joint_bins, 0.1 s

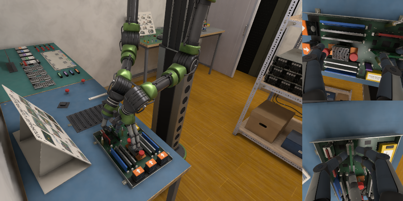R joints -43 15 63 -32 -56 -120, 479 90 45, -6 1 -100, -100 7 6, 16, tips 0 -20 144, 12 16 146, -12 10 145. L joints 4 2 86 32 -88 77, 494 213 78, 13 14 -98, -8 -99 -15, 126, tips 0 77 144, 12 -74 147, -12 -74 146. Torso joints 827. Base. Camera 872 680 702, -62 -55 -57, -70 71 7

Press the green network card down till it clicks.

129 126 134 130 125 125 33 128 128 128 128 128 128 128 128 128 128 129 125 127 129 128 243 128 127 129 128 128 128 128 128 128 128 128 128 128
